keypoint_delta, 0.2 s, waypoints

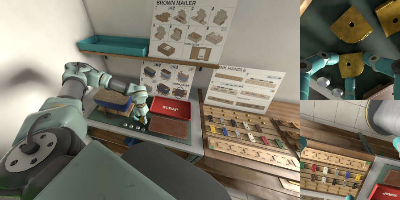R 454 295 7, 0 100 0, -86 0 50, 142, tips 0 -82 147, 71 41 147, -71 41 147. L -57 585 378, 0 100 0, 48 0 88, 43, tips 0 31 146, 25 -15 146, -25 -14 146. Base. Camera 1412, 0 72 69, 100 0 0

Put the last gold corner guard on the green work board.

R501500500499500499499500499 L499504500494500488508500514t500491497i490507496m510508496 B500500500
